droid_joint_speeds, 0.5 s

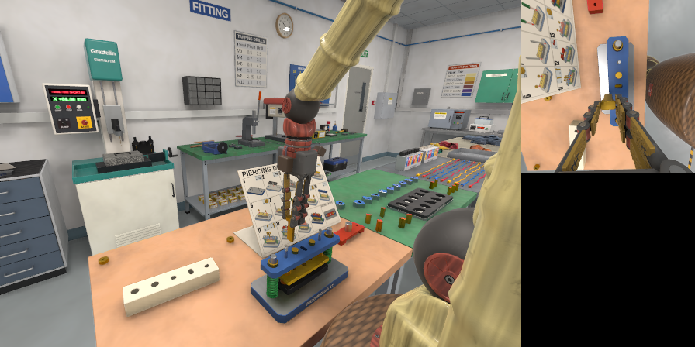R joints 3 -17 32 117 2 46 -101, 403 -10 210, 2 2 -100, -99 -13 -2, 30. Torso joints 238. Base. Camera -44 337 496, 83 -47 -29, -49 -87 1

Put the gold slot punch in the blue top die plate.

[0.13, -0.07, 0.03, 0.10, 0.00, -0.07, -0.14, 1.00, 0.000, 0.000, 0.000, 0.000]
